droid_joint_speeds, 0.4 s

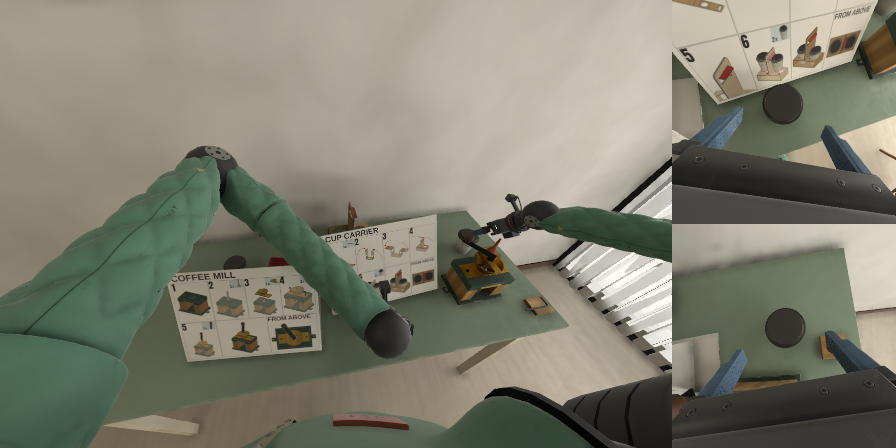R joints 90 91 -116 107 -107 34 15, 651 -675 172, 52 7 -85, 14 -99 0, 110. L joints 86 -1 -121 132 -145 84 119, 387 -189 171, 47 -24 -85, -44 -90 0, 110. Torso joints 838. Base. Camera 142 -21 800, 71 -10 -70, -14 -99 0

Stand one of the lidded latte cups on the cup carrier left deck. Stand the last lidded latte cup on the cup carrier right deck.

[0.00, -0.18, -0.15, -0.16, -0.04, -0.16, 0.09, 0.00, -0.05, 0.00, -0.10, -0.17, -0.09, -0.15, -0.04, 0.00, -0.004, 0.000, 0.000, 0.000]
